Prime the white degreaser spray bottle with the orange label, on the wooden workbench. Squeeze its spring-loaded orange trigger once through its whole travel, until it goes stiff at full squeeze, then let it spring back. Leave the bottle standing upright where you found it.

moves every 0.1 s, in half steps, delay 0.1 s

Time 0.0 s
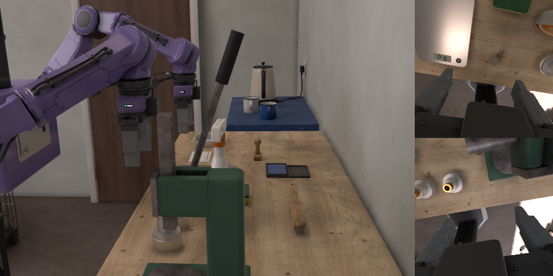C516 R461569480500600500491500400094e393549444 L480582588500600500491500400094e408504626

hold
L500500496498502494500
L503498488495504482500
L504496476492506471500
L505494464489506461500
L503492456487508457500
L505492452487508453500
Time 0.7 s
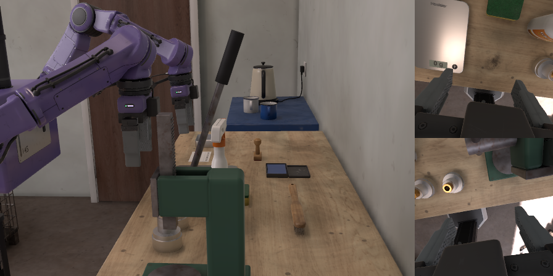C516 R461569480500600500491500400094e393549444 L480582585512599497488498401094e404501626

L504490450487508453500
L504490450486508451500
L504488450486510451500
L504488450486510451500
L504488450487508453500
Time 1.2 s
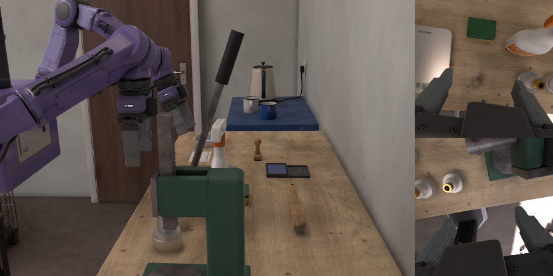C516 R461569480500600500491500400094e393549444 L481580576541590487482495402094e393496623

L505486452487508453500e451490453
L503488458487506457500e464494468
L501488464489506463500e481496487
L500492468490506471500e490498495
L498492472492506474500e496500496
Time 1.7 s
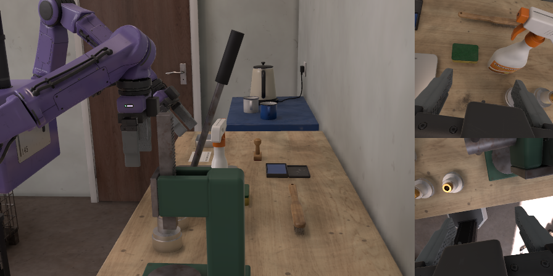C516 R461569480500600500491500400094e393549444 L483578567566573479476494403094e385494616

L498494472492506476500e500500496
L498492468492508472500e508502503
L499492464490508469500e536506533
L499488458487508463500e569516565
L501482452485510459500e594530582
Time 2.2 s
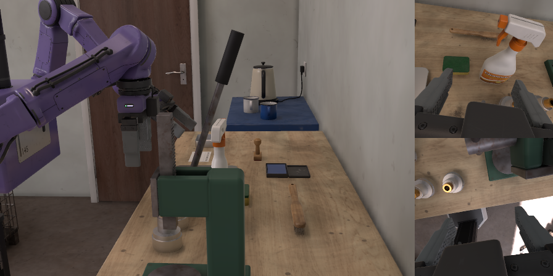C516 R461569480500600500491500400094e393549444 L482577562576559474471495404094e386494616

L501480454485510455500e602540575
L501480460485508457500e597546561
L500484472487506465500e575540543
L499488482e548528527
hold
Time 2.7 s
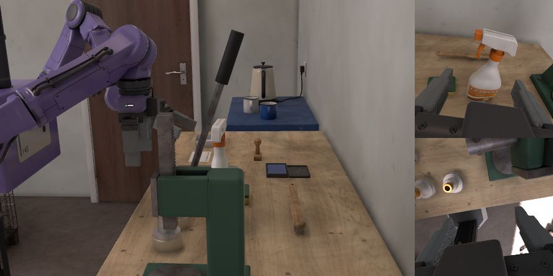C516 R461569480500600500491500400094e393549444 L482574554587535465464495407094e403500628

hold
hold
hold
L506504498
L529516484e540528499
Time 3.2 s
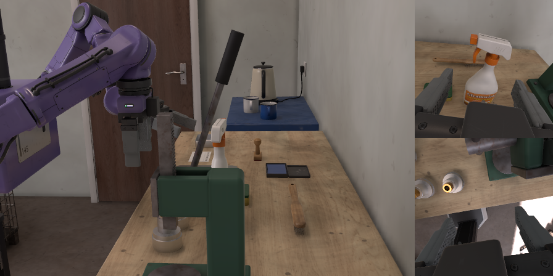C516 R461569480500600500491500400094e393549444 L482573553588530464463495407094e405502630

L558532468e563548483
L583544456
L595548453
L595544453
L589536458
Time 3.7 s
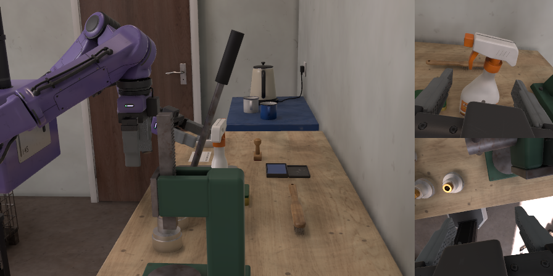C516 R461570480500600500491500400094e393549444 L495580546588531464464495407094e415510626

L572528467
L556520476
L535512487
hold
L506502498
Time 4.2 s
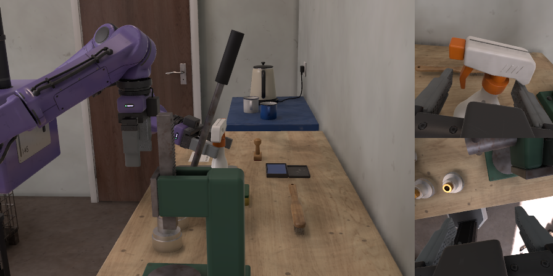C516 R461569480500600500491500400094e393549444 L507584541588531464463495407094e423518620

hold
hold
hold
L498500500500500500474
L496500498500500500462
L494500498498500500500
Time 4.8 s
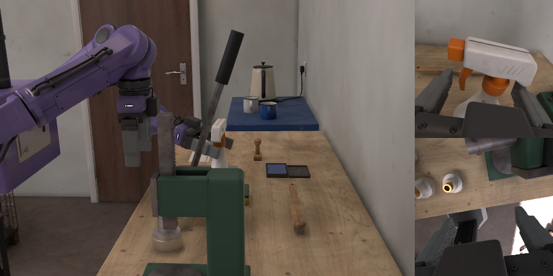C516 R461569480500600500491500400094e393549444 L507585541588531464463495407094e423519619

L496500496496500500472
L496498494
L498498494498500500500
hold
L498498498500500500500
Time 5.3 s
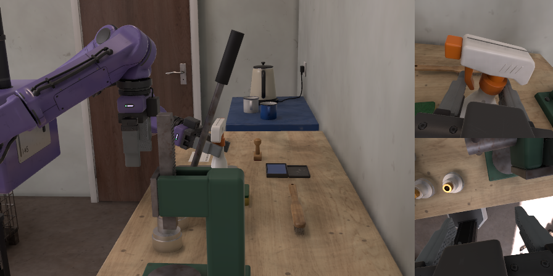C516 R461569480500600500491500400094e393549444 L507585540588530463463493407050e424520620

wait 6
L498496500
hold
hold
L498496504502500500510
L501496508504500498540
L498498506504500500533
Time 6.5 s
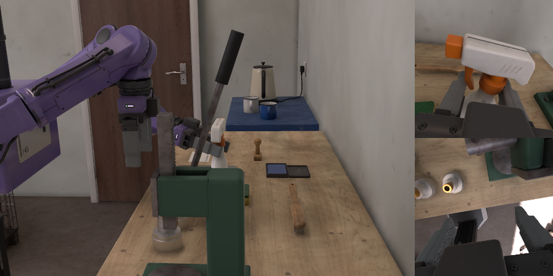C516 R461570480500600500491500400094e393549444 L507585540588530463464493407061e424519620

hold
R500500500
L498500502
L483494509
L459486519e481472517
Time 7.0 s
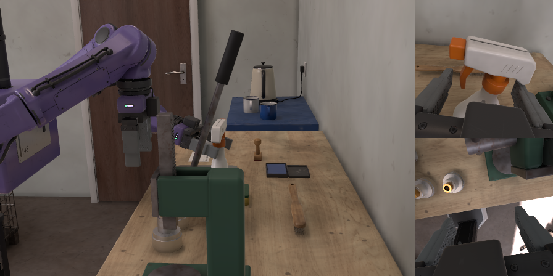C516 R461570480500600500491500400094e393549444 L506584540588531464464495407094e423519620

L428474531e466456530
L403466541e451444542
L393462544
L399464541
L426474531
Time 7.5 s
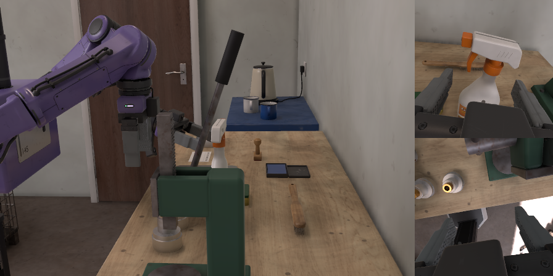C516 R461569480500600500491500400094e393549444 L494580546588531464463495407094e417511626

hold
hold
hold
hold
hold
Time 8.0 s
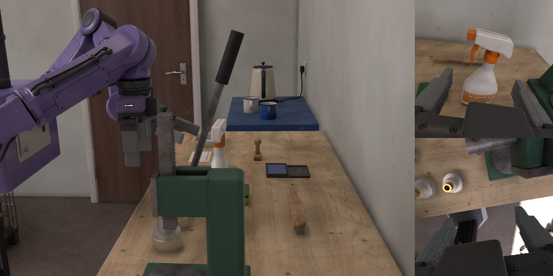C516 R461569480500600500491500400094e393549444 L485577550588531464464495407094e412507630

hold
hold
hold
hold
hold
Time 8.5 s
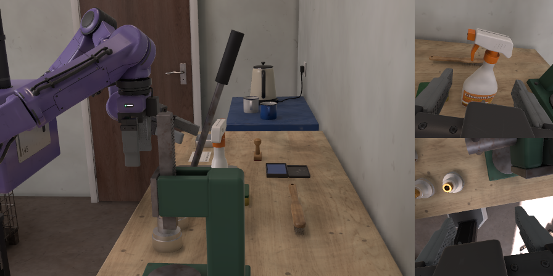C516 R461569480500600500491500400094e393549444 L484577550588531464464495407094e412507630

hold
hold
hold
hold
hold
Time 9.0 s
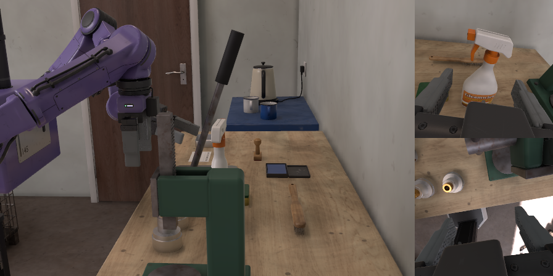C516 R461569480500600500491500400094e393549444 L484577550588531464464495407094e412507630

done
